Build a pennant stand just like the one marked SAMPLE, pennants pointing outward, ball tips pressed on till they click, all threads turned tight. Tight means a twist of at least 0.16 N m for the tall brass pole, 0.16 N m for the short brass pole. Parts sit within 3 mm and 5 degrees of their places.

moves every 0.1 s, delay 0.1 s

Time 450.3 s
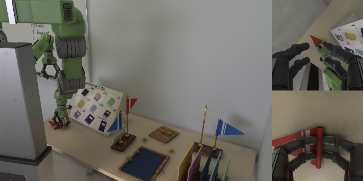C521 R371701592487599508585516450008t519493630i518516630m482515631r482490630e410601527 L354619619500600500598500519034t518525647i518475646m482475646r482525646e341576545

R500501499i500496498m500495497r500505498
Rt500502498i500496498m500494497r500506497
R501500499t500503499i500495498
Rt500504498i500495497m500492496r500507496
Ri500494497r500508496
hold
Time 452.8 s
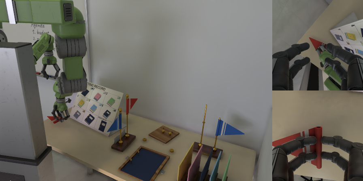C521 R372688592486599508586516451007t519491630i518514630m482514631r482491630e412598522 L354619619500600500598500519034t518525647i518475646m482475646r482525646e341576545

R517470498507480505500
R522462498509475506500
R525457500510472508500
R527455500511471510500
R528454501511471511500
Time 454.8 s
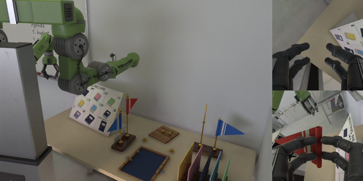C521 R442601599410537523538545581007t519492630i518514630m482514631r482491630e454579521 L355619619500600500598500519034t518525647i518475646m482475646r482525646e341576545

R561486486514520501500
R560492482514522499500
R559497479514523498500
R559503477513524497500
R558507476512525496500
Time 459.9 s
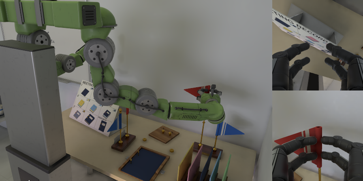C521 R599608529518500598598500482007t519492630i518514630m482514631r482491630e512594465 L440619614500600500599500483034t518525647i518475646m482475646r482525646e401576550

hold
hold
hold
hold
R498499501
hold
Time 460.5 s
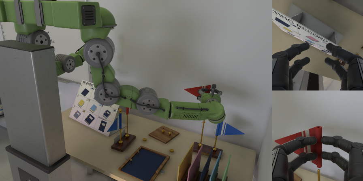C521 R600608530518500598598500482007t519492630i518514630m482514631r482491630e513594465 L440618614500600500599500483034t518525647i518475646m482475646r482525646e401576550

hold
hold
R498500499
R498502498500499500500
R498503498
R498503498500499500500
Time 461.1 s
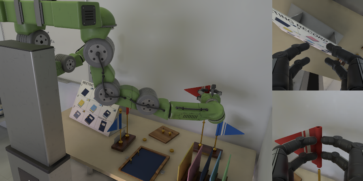C521 R599609530517501599599500483007t519492630i518514630m482514631r482491630e513594465 L440618614500600500599500483034t518525647i518475646m482475646r482525646e401576550

R498503499
R498503500
R498504500
R498504500
R498504499
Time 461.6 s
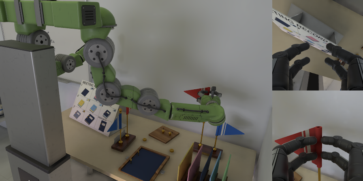C521 R599611529516501599599500484007t519492630i518514630m482514631r482491630e513594465 L440618614500600500599500483034t518525647i518475646m482475646r482525646e401576550

R498504499
R498504499
R498504500
R498503500
hold
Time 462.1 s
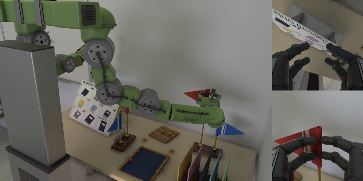C521 R599614529516501599599500484007t519492630i518514630m482514631r482491630e514595465 L440618614500600500599500483034t518525647i518475646m482475646r482525646e401576550

hold
hold
R499503500
R499508500
R498516500500499500500
R498522500
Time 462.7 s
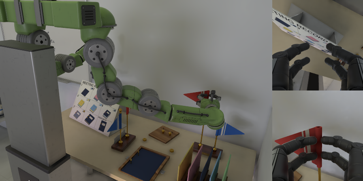C521 R599616529516501599599500484007t519492630i518514630m482514631r482491630e515595465 L440618614500600500599500483034t518525647i518475646m482475646r482525646e401576550

R499525499
R499525499
R498525500
R498525500
R498522500e510504500 Le501499501
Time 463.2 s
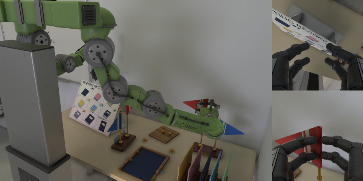C521 R599629529515500599599500485007t519492630i518514630m482514631r482491630e519597465 L440618614500600500599500483034t518525647i518475646m482475646r482525646e401576550

R499518499
R498513500
R499507500
R498505500
R498503499
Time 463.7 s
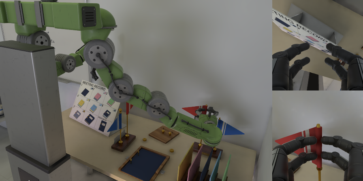C521 R599639530516500599599500484007t519492630i518514630m482514631r482491630e524597466 L440618614500600500599500483034t518525647i518475646m482475646r482525646e401576550

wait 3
Rt500502499i500496498m500496499r500504498
Rt500501500i500499500m500499500r500501500
Rt500499500i500501500m500501500r500499500
Rt500498500i500502500m500502500r500498500
Rt500497500i500503500m500503500r500497500
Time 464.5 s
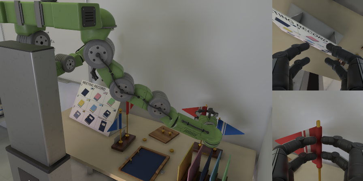C521 R599640529516501599599500484007t519491630i518514630m482514631r482491630e524597465 L440618614500600500599500483034t518525647i518475646m482475646r482525646e401576550

Rt500492500i500506500m500506500r500492500
Ri500504500m500503499r500492500
Rt500494500i500502500
Ri500499500
hold
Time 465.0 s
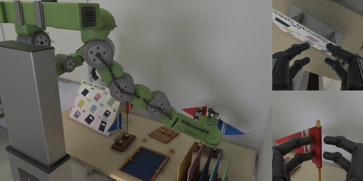C521 R599640529516501599599500484021t518483630i518519630m482519631r482483630e524597466 L440618614500600500599500483034t518525647i518475646m482475646r482525646e401576550

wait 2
R498499498
R497499495
R496499489
R495498484
R494498477
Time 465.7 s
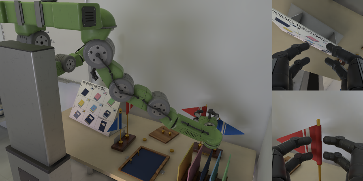C521 R599640526516501599599500484020t518482630i518518630m482518630r482482630e524598465 L440618614500600500599500483034t518525647i518475646m482475646r482525646e401576550

R493498472
R494498474
R495498481
R496499490
hold
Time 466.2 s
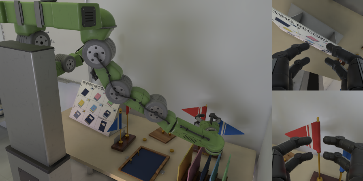C521 R597640515516501599599500484020t518482630i518518630m482518630r482482630e521599459 L440618613500600500599500483034t518525647i518475646m482475646r482525646e401576550

hold
R499498500
Rt500500501i500500501r500500501
Rt500494507i500506507m500506507r500494507
Rt500477516i500523516m500523516r500477516
Rt500458516i500543516m500543516r500457516
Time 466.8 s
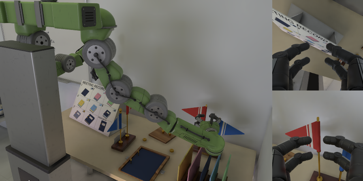C521 R597640515516501599599500484023t519481632i518519632m482520632r482481632e522599459 L440618614500600500599500483034t518525647i518475646m482475646r482525646e401576550

Rt500455509i500548509m500547509r500452509
Rt500468501m500533501
Rt500484498m500517498r500483498
hold
Ri500501499
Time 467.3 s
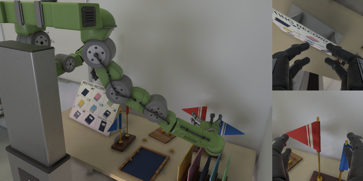C521 R597640515516501599599500484126t519428647i518573647m482572647r482427647e522599459 L440618614500600500599500483034t518525647i518475646m482475646r482525646e401576550

R498498500499500499500t500505500i500498500m500497500r500503500
R496492501495500497500t500513500i500492500m500491500r500509500e485507503
R493485503490501494500i500489500m500488500r500511500
R487473506481501490500t500509499i500490499m500489499r500510499
R482463509473500486500t500505499i500490499m500489499r500510499
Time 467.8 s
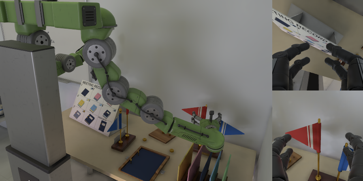C521 R596637515516507598599495484112t519438647i518566647m482566647r482434647e515601459 L440618614500600500599500483034t518525647i518475646m482475646r482525646e401576550

R479456511469498483500t500504500i500490500m500489500r500510500
R478459512467495482500t500504500i500488500m500488500r500511500
R479465514467491481500t500505500i500488500m500487500r500512500
R480471515468489482500t500507500i500489500m500488500r500511500
R480481517469486482500t500508500i500488500m500488500r500511500
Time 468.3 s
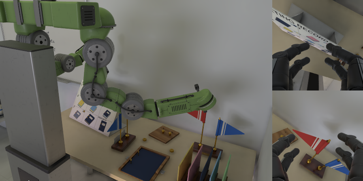C521 R586619520521551584591459502088t519446647i518549647m482548647r482450647e497599465 L439618614500600500599500483034t518525647i518475646m482475646r482525646e401576550

R479491519469484482500t500508500i500488500m500488500r500512500
R479505521471481482500t500508500i500488500m500488500r500512500
R479516523472480481500t500509500i500488500m500488500r500512500
R480530524473479482500t500509500i500490500m500495500r500511500
R482539526474478482500t500512500i500495500m500495500r500505500
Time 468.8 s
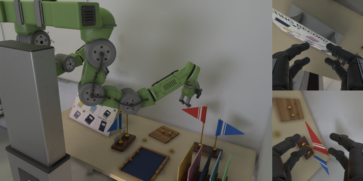C521 R576619529525580555565444551058t519458647i518532647m482531647r482467647e492597473 L440618614500600500599500483034t518525647i518475646m482475646r482525646e401576550

R483547527476478483500t500512500i500496500m500497500r500504500
R483551528478478484500t500502500m500498500r500503500
R483553528479479485500t500503499i500491498m500492498r500509498
R482553529480480486500t500503500i500499500m500499500r500501500
R481552530481480487500t500503499i500498499m500498499r500502499
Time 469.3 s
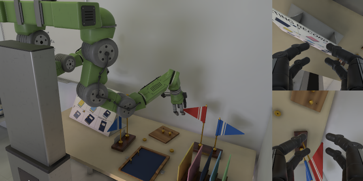C521 R567643543535588531521460589039t519469647i518524647m482525646r482476647e485606479 L440618614500600500599500483034t518525647i518475646m482475646r482525646e401576550

R479551532481480488500t500506499i500495499m500494499r500505499
R479548532482481489500t500503500i500502500m500502500r500498500
R479544530483483490500t500502500i500498500m500498500r500502500
R484533523487487493500t500500501i500505501m500505501r500495501
R488521515492492496500
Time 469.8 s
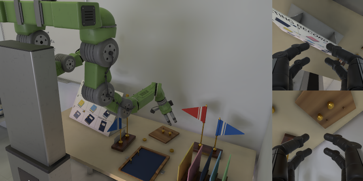C521 R557669558546587515483492598030t519475646i518522646m482522646r482478646e482611487 L439618614500600500599500483034t518525647i518475646m482475646r482525646e401576550

R494510507497496498500
hold
hold
hold
hold
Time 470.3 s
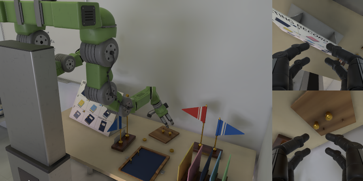C521 R554675562549586512475500597034t519475647i518525646m482525646r482475646e482611490 L439618614500600500599500483034t518525647i518475646m482475646r482525646e401576549

hold
hold
R500500499
hold
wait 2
R502506499e504493504
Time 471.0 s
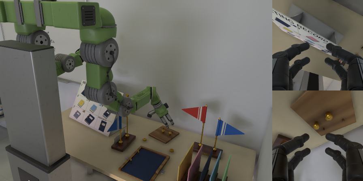C521 R555675562549586512475500597034t519475647i518525646m482525646r482475646e482611490 L439618614500600500599500483034t518525647i518475646m482475646r482525646e401576550

R505514499e506493506
R509523499e509497509
R512529499
R513526501
R511519501
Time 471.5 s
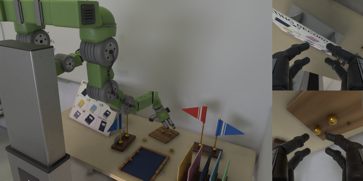C521 R558684562549586512475500597034t519475647i518525646m482525646r482475646e485610493 L439619614500600500599500483034t518525647i518475646m482475646r482525646e401576549

R507512501
R503507500
R501502500
hold
hold
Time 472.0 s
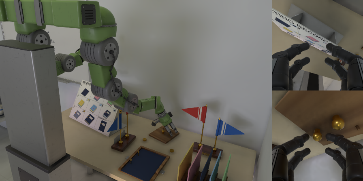C521 R562691563549586512475500597034t519475647i518525646m482525646r482475646e489609497 L439618614500600500599500483034t518525647i518475646m482475646r482525646e401575549

hold
Rt500503500i500498500m500498500r500503500
Rt500505500i500495500m500496500r500505500
Rt500505500
R499499499t500505500i500495500m500496500r500505500
Rt500505500i500495500m500496500r500505500
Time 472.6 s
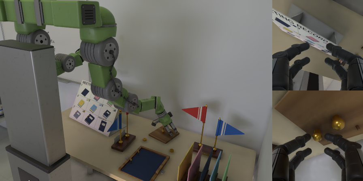C521 R562691563549586512475500597026t519480647i518521646m482522646r482479646e489609497 L439619614500600500599500483034t518525647i518475646m482475646r482525646e401575549

Rt500505500i500495500m500496500r500505500
Rt500505500i500495500m500496500r500505500
Rt500500499i500500499m500496500r500505500
Rt500499499i500500499m500496500r500505500
Rm500496500r500505500
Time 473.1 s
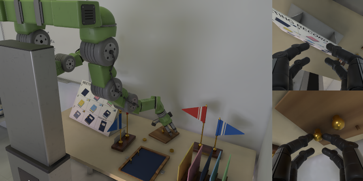C521 R562691563549586512475500597018t519484647i518518647m482517646r482486647e489609497 L439618614500600500599500483034t518525647i518475646m482475646r482525646e401575549

Rm500496500r500505500
Rt500499500i500501500m500496500r500505500
Rm500496500r500505500
Rm500496500r500505500
Rm500496500
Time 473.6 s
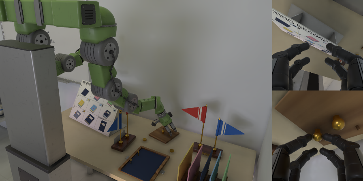C521 R562691563549586512475500597021t519482646i518519646m482511646r482493647e489609497 L439618614500600500599500483034t518525647i518475646m482475646r482525646e401575549

Rm500496500
Rm500495500
Rt500503499i500495499m500495498r500507497
Rt500510497i500485495m500486493r500516492
Rt500504500i500496500m500496499r500502499
Rt500502499i500496499m500493497r500507497
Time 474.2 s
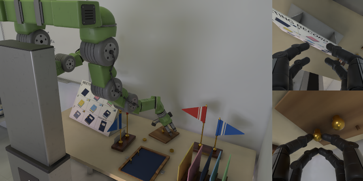C521 R562691563549586512475500597017t519484646i518516646m482507646r482496647e489609497 L439618614500600500599500483034t518525647i518475646m482475646r482525646e401575549

Rt500509497i500487495m500484493r500516492
Rt500515493i500477489m500475486r500525485
Rt500515493m500475486r500525485
Rt500516493i500477490m500475486r500526485
hold
